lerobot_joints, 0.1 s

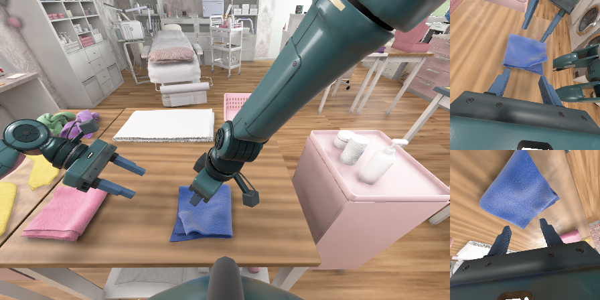R joints 145 -14 -147 115 -155 -6 -52, 391 55 913, 22 37 -90, -87 49 -1, 60. L joints 32 67 -28 109 117 -76 119, 400 222 936, 0 -77 -64, -100 -1 1, 60. Torso joints 341. Base. Head 0 40. Camera 115 -1 1278, 76 0 -64, 0 -100 0
{"right_j1.pos": 145.1, "right_j2.pos": -13.8, "right_j3.pos": -146.9, "right_j4.pos": 114.9, "right_j5.pos": -155.3, "right_j6.pos": -6.4, "right_j7.pos": -51.7, "right_grip.pos": 55, "left_j1.pos": 31.6, "left_j2.pos": 66.9, "left_j3.pos": -28.0, "left_j4.pos": 109.4, "left_j5.pos": 117.0, "left_j6.pos": -76.1, "left_j7.pos": 118.8, "left_grip.pos": 55, "t1.pos": 340.9, "forward.pos": 0.0, "left.pos": 0.0, "turn_left.pos": 0.0, "pan.pos": 0.1, "tilt.pos": 40.1}

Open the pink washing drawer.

{"right_j1.pos": 145.2, "right_j2.pos": -14.0, "right_j3.pos": -146.9, "right_j4.pos": 114.8, "right_j5.pos": -155.2, "right_j6.pos": -6.5, "right_j7.pos": -51.7, "right_grip.pos": 55, "left_j1.pos": 31.5, "left_j2.pos": 66.9, "left_j3.pos": -27.9, "left_j4.pos": 109.2, "left_j5.pos": 117.1, "left_j6.pos": -76.1, "left_j7.pos": 118.6, "left_grip.pos": 55, "t1.pos": 340.9, "forward.pos": -0.9, "left.pos": 18.0, "turn_left.pos": 0.0, "pan.pos": 0.1, "tilt.pos": 40.1}
